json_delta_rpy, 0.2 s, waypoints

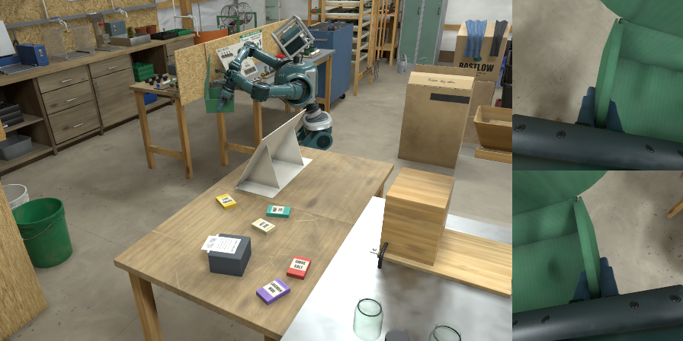R 507 -60 958, 51 1 -86, 1 -100 0, 9. L 497 180 957, 49 0 -87, 1 -100 0, 9. Base. Camera 299 2417 1696, 0 -89 -46, -100 2 -4

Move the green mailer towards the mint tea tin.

{"right": {"position": {"x": 0.4, "y": -3.5, "z": 0.5}, "rotation": {"roll": 0.0, "pitch": -0.1, "yaw": -0.5}, "grip": 0.04}, "left": {"position": {"x": -0.1, "y": 2.3, "z": 1.2}, "rotation": {"roll": 0.0, "pitch": -0.1, "yaw": 0.1}, "grip": 0.04}, "base": {"forward": 33.1, "left": -0.9, "turn_left": 1.4}}
